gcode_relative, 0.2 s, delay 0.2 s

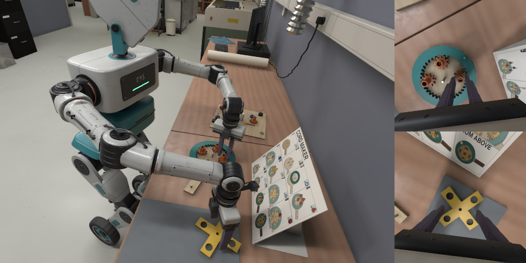R 621 -228 44, 0 0 -100, 61 -79 0, 98. L 506 117 59, 0 0 -100, 100 2 0, 29. Base. Camera 690 -639 730, -32 74 -59, 89 45 8

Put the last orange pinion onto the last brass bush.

T2 G91 G1 X2.3 Y33.4 Z11.5 A0.0 B0.0 C0.0 S36.1
